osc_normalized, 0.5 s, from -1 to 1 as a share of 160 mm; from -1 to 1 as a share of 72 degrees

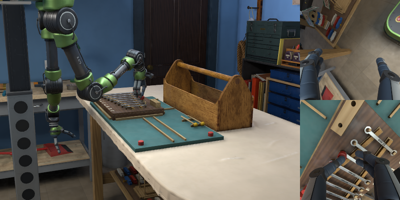R 545 11 1068, -2 -2 -100, -75 -67 3, 24, tips 0 -20 145, 12 21 147, -12 21 147. L 160 452 664, 54 2 -84, -74 -47 -49, 126, tips 0 75 145, 12 -74 147, -12 -74 147. Base. Camera -151 -1919 1528, 35 91 -23, 93 -36 0

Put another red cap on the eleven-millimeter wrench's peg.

[0.004, -0.002, 0.098, 0.000, 0.000, 0.000, 0.57, 0.000, 0.012, -0.010, 0.000, 0.000, 0.000, 0.000, 0.000, 0.000, 0.002, 0.000, -0.001, 0.000, 0.000, 0.000, -1.00, 0.000, 0.000, 0.000, 0.000, 0.000, 0.000, 0.000, 0.000, 0.000, 0.000, 0.000, 0.000]
